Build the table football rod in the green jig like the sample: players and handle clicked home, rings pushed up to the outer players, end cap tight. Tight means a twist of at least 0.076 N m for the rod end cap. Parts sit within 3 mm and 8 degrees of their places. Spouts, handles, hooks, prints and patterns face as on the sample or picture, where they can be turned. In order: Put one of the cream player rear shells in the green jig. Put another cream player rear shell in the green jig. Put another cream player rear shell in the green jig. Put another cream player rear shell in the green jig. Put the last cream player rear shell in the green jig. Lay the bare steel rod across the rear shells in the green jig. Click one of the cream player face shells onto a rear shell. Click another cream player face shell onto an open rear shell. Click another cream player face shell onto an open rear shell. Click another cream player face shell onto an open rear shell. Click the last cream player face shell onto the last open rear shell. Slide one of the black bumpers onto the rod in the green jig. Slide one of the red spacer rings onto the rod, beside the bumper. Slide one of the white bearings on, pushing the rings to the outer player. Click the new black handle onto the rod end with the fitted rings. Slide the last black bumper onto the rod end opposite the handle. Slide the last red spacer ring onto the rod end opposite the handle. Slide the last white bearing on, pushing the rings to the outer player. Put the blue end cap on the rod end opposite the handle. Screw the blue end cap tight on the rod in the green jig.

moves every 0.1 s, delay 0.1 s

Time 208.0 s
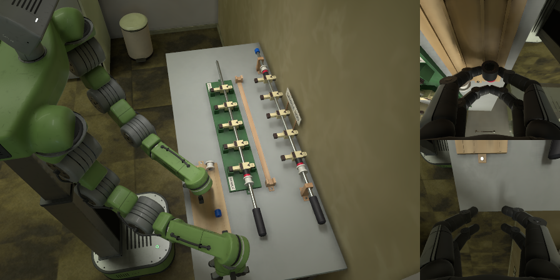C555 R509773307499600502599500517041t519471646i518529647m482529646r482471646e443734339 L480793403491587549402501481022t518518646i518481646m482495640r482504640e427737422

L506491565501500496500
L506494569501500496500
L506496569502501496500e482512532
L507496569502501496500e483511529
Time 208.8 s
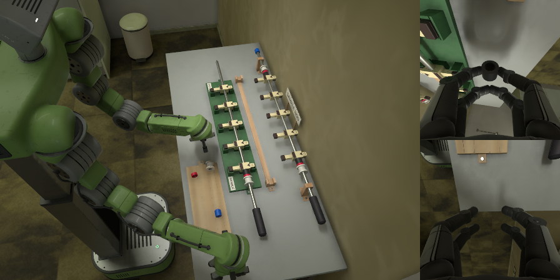C555 R509773307499600502599500517041t519471646i518529647m482529646r482471646e443734339 L486788458502586551402512482022t518518646i518481646m482495640r482504640e413745448

L507496569502500496500
L507496569502501496500
L507496569502501495500
L507496568501500495500
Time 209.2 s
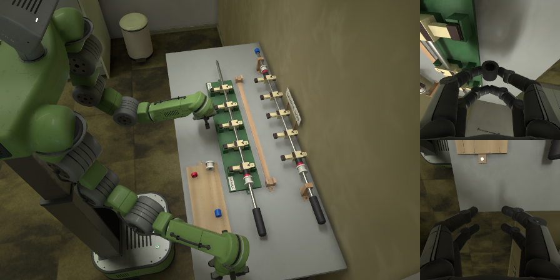C555 R509773307500600502599500517041t519471646i518529647m482529646r482471646e443734339 L489786487507585552403518483022t518518646i518481646m482495640r482504640e410749455

L507496569501500495500
L507496569502501495500
L507496569502501495500
L507496569501500495500
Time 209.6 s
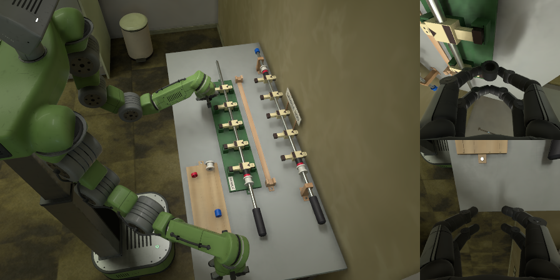C555 R509773307500600502599500517041t519471646i518529647m482529646r482471646e443734339 L492784515512584553404524483022t518518646i518481646m482495640r482504640e412749461

L507496569501500495500
L507496569501501495500
L507496568501501495500t501466481i499547470m500531479
L507495568502500495500i499547470
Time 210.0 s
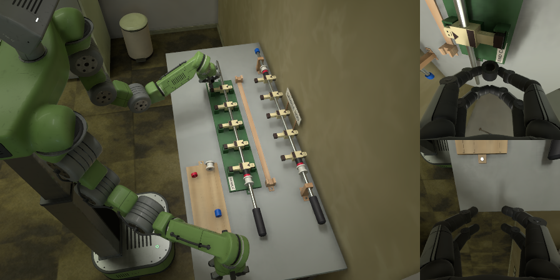C555 R509773307500600502599500517041t519471646i518529647m482529646r482471646e443734339 L495783544517583553406530484022t518518646i518481646m482495640r482504640e418747472

L507495569502500495500i499547470
L507496568501501494500i499547470
L508499568501501494500i499547469
L507503567501500495500i499547469
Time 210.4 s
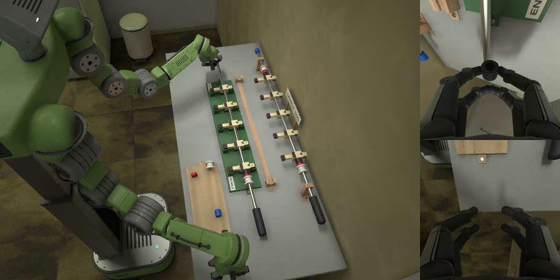C555 R509773307500600502599500517041t519471646i518529647m482529646r482471646e443734339 L499782573523581555408536485022t519518646i518481646m482495641r482505641e425741486

L505515555501500496500i499547469
L503528536i499547469
L502527517500500497500i499547469
L501514505i499547469
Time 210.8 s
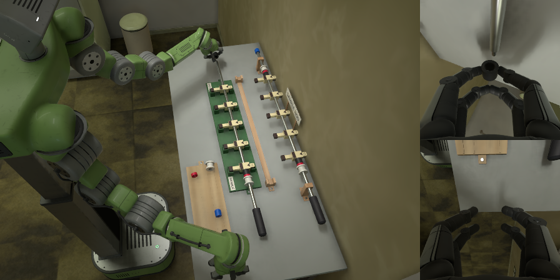C555 R509773307500600502599500517041t519471646i518529647m482529646r482471646e443735339 L501790593525580555409539485022t519518646i518481646m482495641r482505641e432730502

L499505500i499547469
Li499547469
L499500499
hold
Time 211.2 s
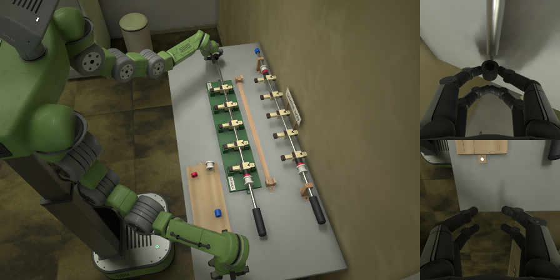C555 R509773307500600502599500517041t519471646i518529647m482529646r482471646e443734339 L501793594527579555410541485022t519518646i518481646m482495641r482505641e432729503

hold
hold
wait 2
L499498498
L499498497
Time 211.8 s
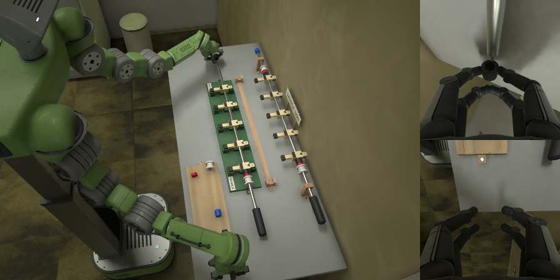C555 R509773307500600502599500517041t519471646i518529647m482529646r482471646e443734339 L501793594527579555410541485022t519518646i518481646m482495641r482505641e432729503

hold
hold
hold
L499499495501501501500
L500500492
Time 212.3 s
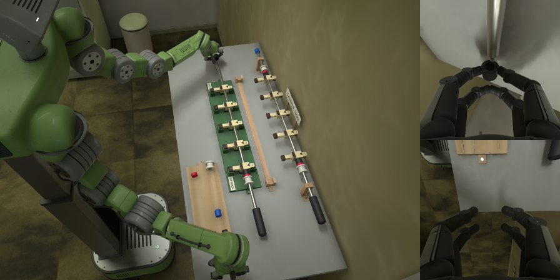C555 R509773307500600502599500517041t519471646i518529647m482529646r482471646e443734339 L501793593527579555410541485022t519518646i518481646m482495641r482505641e432729503

L500501490
L500501491501500500500
L500501490
L500500490
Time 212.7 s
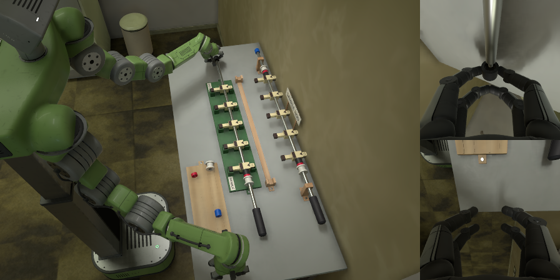C555 R509773307500600502599500517041t519471646i518529647m482529646r482471646e443734339 L502793590527579556410540486022t519518646i518481646m482495641r482505641e431732500

L500500491
L501500490
L502499483
L503499475
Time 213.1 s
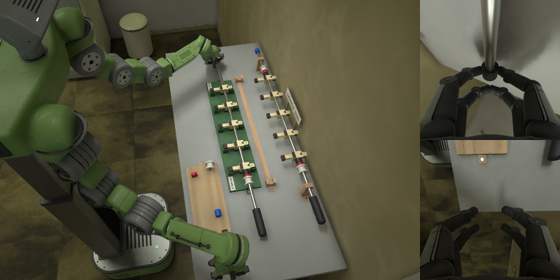C555 R509773307500600502599500517041t519471646i518529647m482529646r482471646e443734339 L502794586526578556410540486022t519518646i518481646m482495641r482505641e431734497

L504499468
L504499466
L503499475
R499500498 L501499487
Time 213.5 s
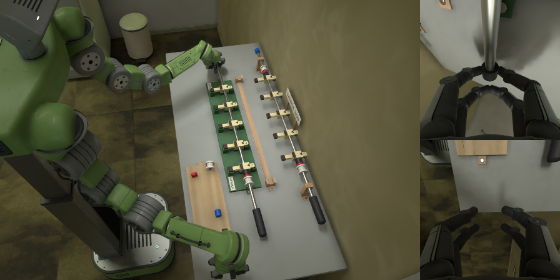C555 R509773308500600502599500517041t519471646i518529647m482529646r482471646e443734339 L504794576526578557410540486022t519518646i518481646m482495641r482505641e428739490

hold
hold
Lt500473487i500538480m500524485r500476485
L499499498t500490497i500514496m500509496r500491496
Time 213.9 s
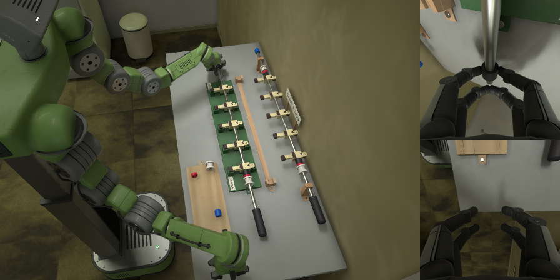C555 R509773307500600502599500517041t519471646i518529647m482529646r482471646e443734339 L504794574526578557410540486022t519518646i518481646m482495641r482505641e428740489

L499499499t500501500i500500501m500500501r500500501
L499499500t500501500i500499500m500499500r500501500
Lt500501499i500499499m500499499r500501499
Lt500502500i500499499m500499499r500501499
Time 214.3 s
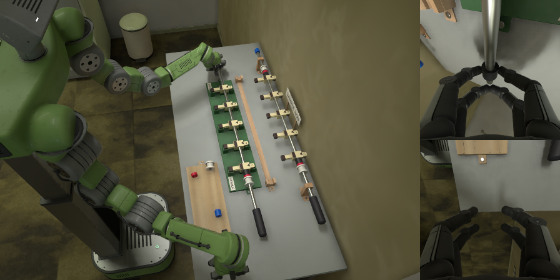C555 R509773307500600502599500517041t519471646i518529647m482529646r482471646e443734339 L504794574526578556410540486026t519521646i518479647m482493642r482507642e428740489

Lt500505500i500495500m500492501r500508501
Lt500508500i500492500m500485503r500515503
Lt500506500i500494500m500484504r500516504
Lt500502500i500498500m500487503r500513503
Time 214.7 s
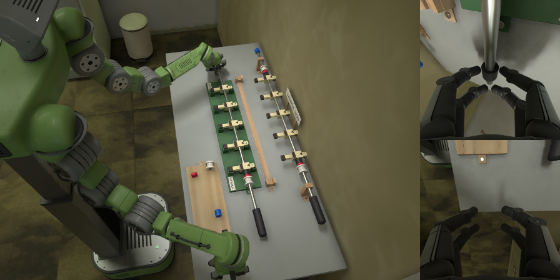C555 R509773307500600502599500517041t519471646i518529647m482529646r482471646e443734339 L504794574526578556409540486035t519525646i518474647m482487643r482513643e428740489

L499499500m500492502
L499500501r500504501
hold
L499499500
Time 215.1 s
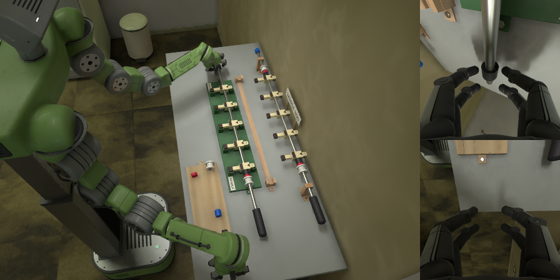C555 R509773307500600502599500517041t519471646i518529647m482529646r482471646e443734339 L504794574526578556409540486040t519528646i518472646m482474646r482526646e428740489

hold
Lr500501500
L496492499t500499500i500502500m500502500r500498500
L490479498t500495499i500509498m500508498r500492498
L487476484500500501500t500499500i500503500m500502500r500498500
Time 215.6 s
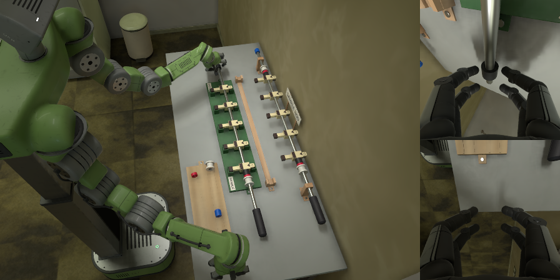C555 R509773307500600502599500517041t519471646i518529647m482529646r482471646e443734339 L504793574526578556409540487039t519527646i518473646m482473646r482527646e428740489

L487487460499499503500i500499501m500498501r500502501
L489497441499498504500i500496501
L490500435499498505500
L490501434498498505500r500501500
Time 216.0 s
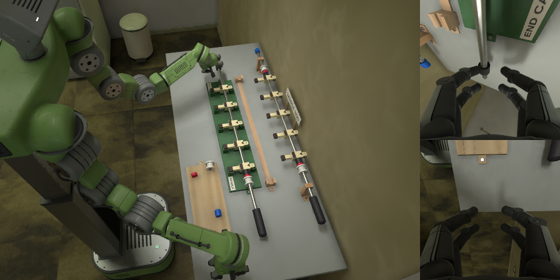C555 R509773307500600502599500517041t519471646i518529647m482529646r482471646e443734339 L499787560524580556408537485036t519526646i518475647m482475647r482525647e422745480

L490502435498498505500
L489502435498498505500
L489502436498498505500
L489502436498498505500
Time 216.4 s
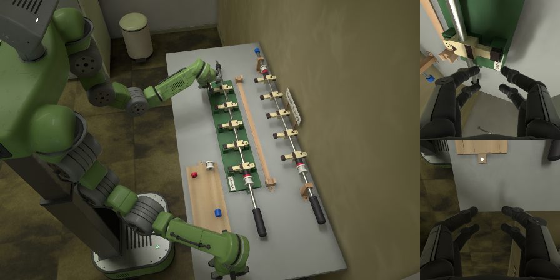C555 R509773307499600502599500517041t519471646i518529647m482529646r482471646e443734339 L495787532517582555407531482037t519526646i518474647m482474647r482526647e415750468

L490502435498498505500
L490502435498498505500e493498484
L490502435498498505500e495496485
L489502436498498505500
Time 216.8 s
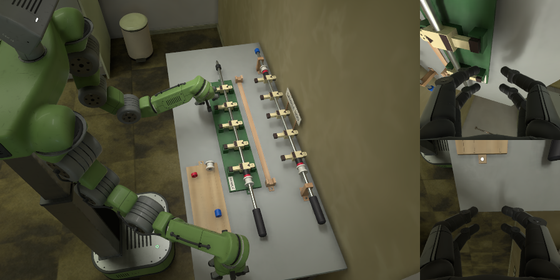C555 R509773307499600502599500517041t519471646i518529647m482529646r482471646e443734339 L491788505510584554405524480037t519526646i518474647m482474647r482526647e410751459

L489502435498498505500
L489502435498498506500
L489502435498498506500
L490502436498498505500
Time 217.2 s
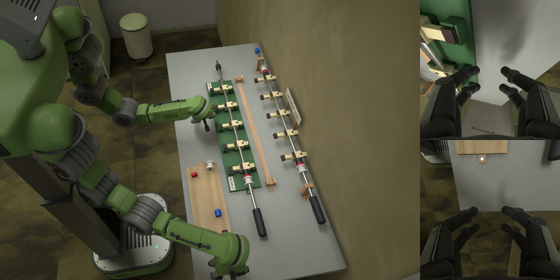C555 R509773307500600502599500517041t519471646i518529647m482529646r482471646e443734339 L486788478503585552404517477037t519526646i518474647m482474647r482526647e409749454

L490502436498498505500
L489502436498498505500
L489501435498498505500
L489501435498498505500
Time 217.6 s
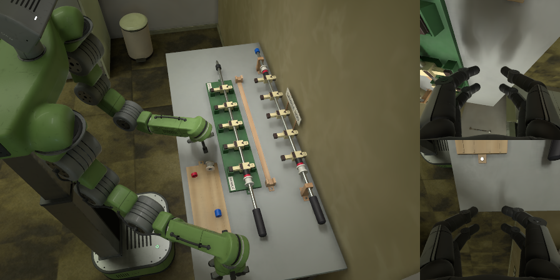C555 R509773307499600502599500517041t519471646i518529647m482529646r482471646e443734339 L482789451495586551404510474037t519526646i518474647m482474647r482526647e414746446

L489501436498498505500
L489501440498498505500
L490500447498499504500
L492500461498499503500
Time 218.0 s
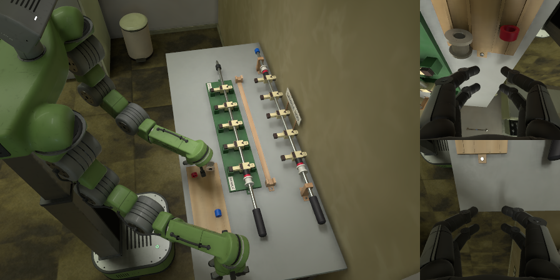C555 R509773307500600502599500517041t519471646i518529647m482529646r482471646e443734339 L478790424488586550404503472037t519526646i518474647m482474647r482526647e421736435

L495500479
L497499492
L498499498
hold
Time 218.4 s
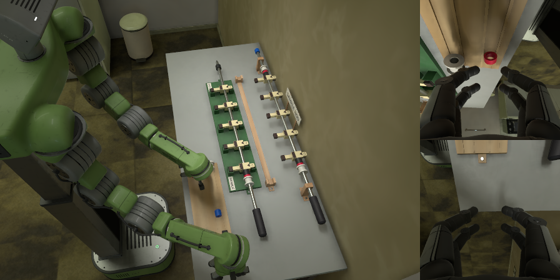C555 R509773307500600502599500517041t519471646i518529647m482529646r482471646e443734339 L476790413485586549404500471037t519526646i518474647m482474647r482526647e424733429

hold
hold
hold
hold
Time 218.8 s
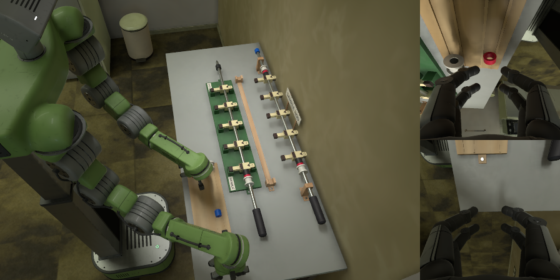C555 R509773307500600502599500517041t519471646i518529647m482529646r482471646e443734339 L476790413485586548404500471037t519526646i518474647m482474647r482526647e424733429

hold
L499500502
hold
hold
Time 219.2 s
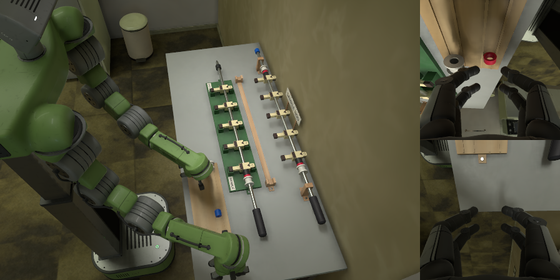C555 R509773307500600502599500517041t519471646i518529647m482529646r482471646e443734339 L476790413485586548404500471037t519526646i518474647m482474647r482526647e424733429

hold
L500507501
L500514502
L499516502
L499512501
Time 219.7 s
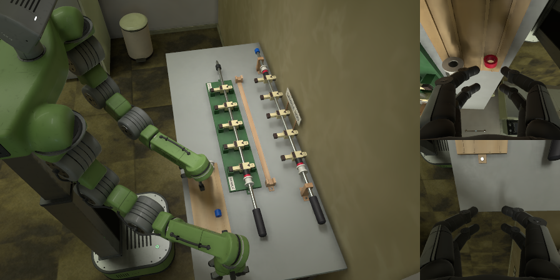C555 R509773307500600502599500517041t519471646i518529647m482529646r482471646e443734339 L477793413485586548404500471037t519526646i518474647m482474647r482526647e424735429

L499509501
L499506501
L498503501
hold
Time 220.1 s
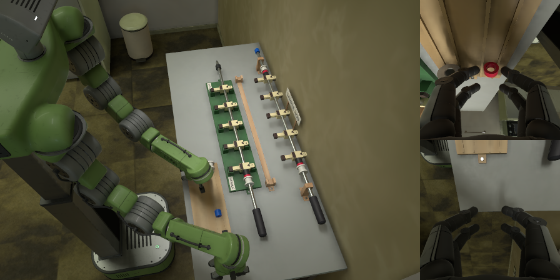C555 R509773307500600502599500517041t519471646i518529647m482529646r482471646e443734339 L477798413485586548404500471037t519526646i518474647m482474647r482526647e424738429

hold
Lt500495501i500506500m500506500r500494500
Lt500490501i500511500m500512500r500489500
L499500501t500489500i500512500m500513500r500488500
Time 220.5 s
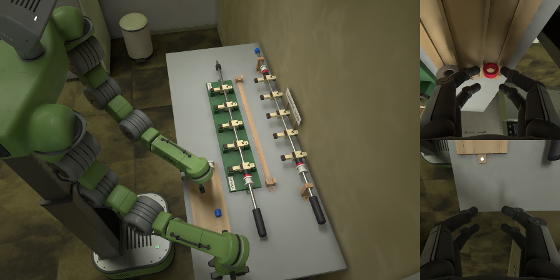C555 R509773307500600502599500517041t519471646i518529647m482529646r482471646e443734339 L477798413485586548404500471032t519524647i518476647m482476647r482524647e424739429

Lt500495498i500507498m500507498r500493498
Lt500483492i500525489m500522489r500478489
Lt500471484i500540475m500535477r500464477
L499499501t500466480i500546469m500537473r500463473
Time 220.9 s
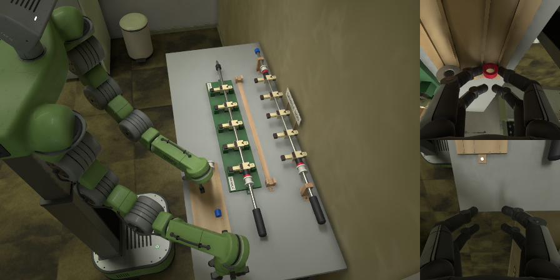C555 R509773307500600502599500517041t519471646i518529647m482529646r482471646e443734339 L477798413485586548404500471021t519518646i518482646m482494642r482507642e424739429

Lm500530478r500470479
Lt499466481i500546469m500531478r500469479
hold
hold
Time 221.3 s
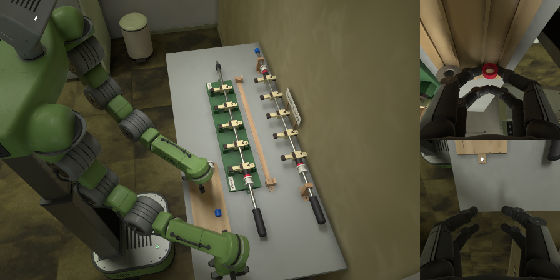C555 R509773307500600502599500517041t519471646i518529647m482529646r482471646e443734339 L477798413485586548404500471020t518517645i518482646m482495641r482505641e424739429

L500487507
L501476517500500499500
L504478537501500498500
L506487556501501497500
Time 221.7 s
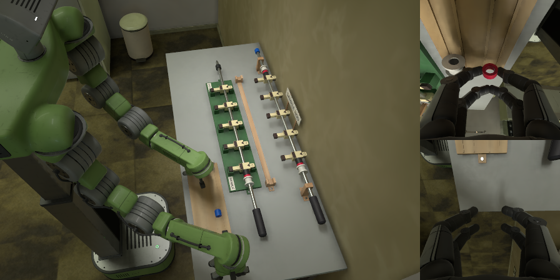C555 R509773307499600502599500517041t519471646i518529647m482529646r482471646e443734339 L478792418486587548404501471020t518517645i518482646m482495641r482504641e423737431

L507493567501501496500
Re501501499 L508495569502502495500e483510528
L509496568502502495500e484510525
L509496567502502495500e486510522
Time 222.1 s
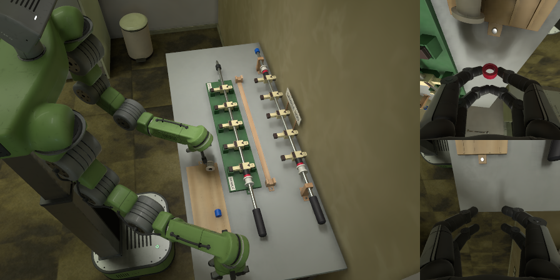C555 R509773307500600502599500517041t519471646i518529647m482529646r482471646e443734339 L481789445493587549404507473020t518517645i518482646m482495641r482504641e416740443

L508496568502501496500
L508495568502501496500
L508496569502502495500
L508496569502502495500
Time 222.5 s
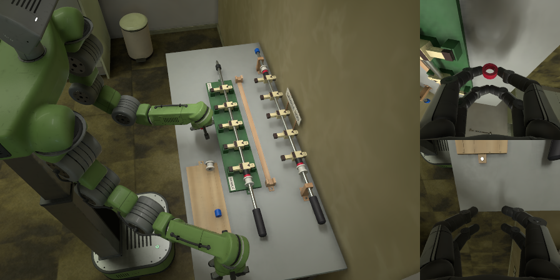C555 R509773307500600502599500517041t519471646i518529647m482529646r482471646e443735339 L485787473498586550404513475020t518517645i518482646m482495641r482504641e411743452

L508496568502502495500
L509495568502502495500
L509496568502502495500t501467482i499547469
L509496568502502495500i499547469
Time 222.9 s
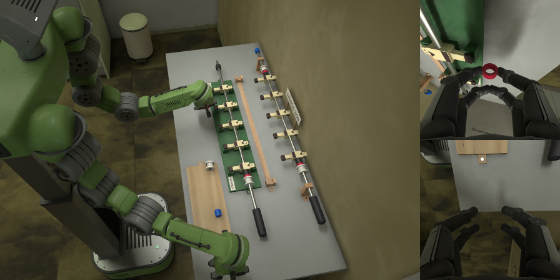C555 R509773307500600502599500517041t519471646i518529647m482529646r482471646e443735339 L489786502505585552405520477020t518517645i518482646m482495641r482504641e410746458

L509495568502501494500i499547469
L509495568502501494500i499547469
L508496569502502495500i499547468
L508496568501502495500i499547468
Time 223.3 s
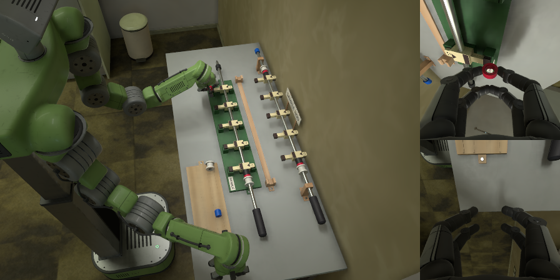C555 R509773307500600502599500517041t519471646i518529647m482529646r482471646e443735339 L493784530512584553406526479020t519517645i518482646m482495641r482504641e415746466

L509495568501502495500i499547468
L509495568502502495500i499547468
L508495568502502494500i499547468
L508496568502502494500i499547468
